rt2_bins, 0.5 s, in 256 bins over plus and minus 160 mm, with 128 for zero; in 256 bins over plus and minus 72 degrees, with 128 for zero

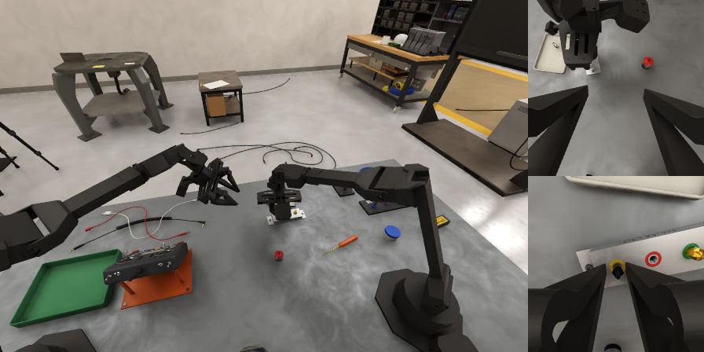R 420 -153 38, 1 -1 -100, -10 -100 1, 18. L 377 -3 203, -10 -61 -79, -98 18 -2, 50. Camera -77 -14 676, 74 -13 -66, -17 -99 0

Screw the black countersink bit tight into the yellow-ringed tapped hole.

0 129 127 128 128 129 189 187 128 128 128 128 128 128 61
